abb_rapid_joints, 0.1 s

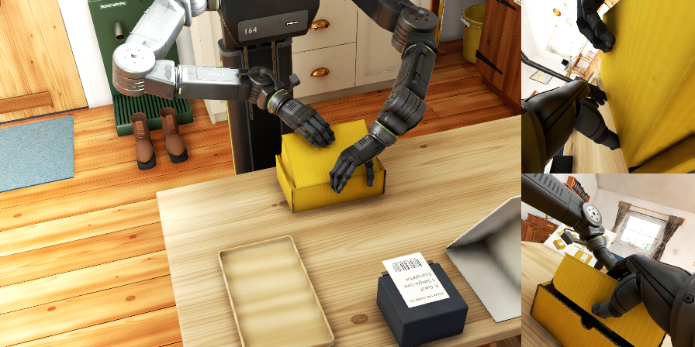R joints 78 40 -104 122 -7 -54 115, 517 -1 114, 41 48 -78, 84 13 52, 49, tips 13 8 104, 17 70 105, 4 70 105, -11 71 102, -23 72 91. L joints 75 20 -82 57 114 -53 -73, 633 21 61, 20 -15 -97, 2 99 -14, 70, tips 12 2 104, 17 -81 105, 3 -80 105, -11 -81 102, -23 -81 89. Torso joints 672. Base. Camera 1565 -389 896, -77 17 -62, 27 96 -7
T_ROB_R: MoveAbsJ [78.4,40.2,-104.2,122.3,-6.8,-54.4,114.9], vmax, fine, tool0;
T_ROB_R: g_MoveTo 49.3;
T_ROB_R: Set_thumb [13.5,8.1,104.0];
T_ROB_R: Set_index [17.2,69.6,105.4];
T_ROB_R: Set_middle [3.5,70.5,105.5];
T_ROB_R: Set_ring [-10.7,70.6,101.9];
T_ROB_R: Set_little [-22.9,71.8,91.3];
T_ROB_L: MoveAbsJ [74.7,20.3,-81.6,56.6,114.1,-53.0,-73.3], vmax, fine, tool0;
T_ROB_L: g_MoveTo 70.0;
T_ROB_L: Set_thumb [11.7,1.8,104.5];
T_ROB_L: Set_index [17.2,-81.0,105.1];
T_ROB_L: Set_middle [3.3,-80.4,105.0];
T_ROB_L: Set_ring [-10.6,-81.2,102.0];
T_ROB_L: Set_little [-23.1,-81.3,88.9];
Set_torso [671.7];
Set_base [0.0,0.0,0.0];

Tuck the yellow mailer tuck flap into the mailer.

T_ROB_R: MoveAbsJ [77.8,40.0,-104.4,121.4,-4.0,-53.0,115.1], vmax, fine, tool0;
T_ROB_R: g_MoveTo 46.9;
T_ROB_R: Set_thumb [10.5,10.3,104.0];
T_ROB_R: Set_index [17.3,69.9,105.4];
T_ROB_R: Set_middle [3.4,70.3,105.5];
T_ROB_R: Set_ring [-10.7,70.4,101.9];
T_ROB_R: Set_little [-23.2,71.9,92.1];
T_ROB_L: MoveAbsJ [74.6,20.2,-81.6,56.4,114.2,-53.0,-73.4], vmax, fine, tool0;
T_ROB_L: g_MoveTo 70.2;
T_ROB_L: Set_thumb [14.6,2.3,104.5];
T_ROB_L: Set_index [17.4,-80.4,105.1];
T_ROB_L: Set_middle [3.4,-80.6,105.0];
T_ROB_L: Set_ring [-10.5,-81.4,101.9];
T_ROB_L: Set_little [-23.0,-81.4,88.9];
